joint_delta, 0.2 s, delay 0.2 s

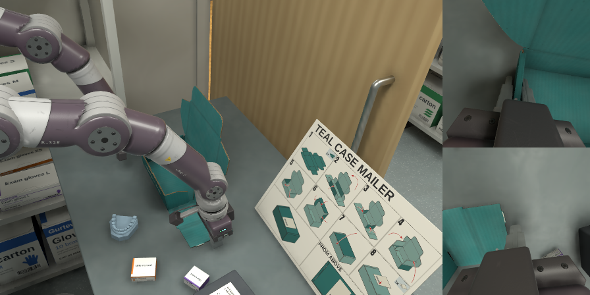R joints 9 61 29 51 2 32 -10, 570 -268 17, 11 0 -99, -1 -100 0, 0. L joints -14 45 57 55 31 -20 -21, 590 100 27, 65 2 -76, -1 -100 -4, 17. Torso joints 825. Base. Camera 266 -808 846, 38 67 -64, 89 -46 4

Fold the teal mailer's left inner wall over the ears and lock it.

R500503497497499504501500 L492533504481506454491500 T499 B500500500
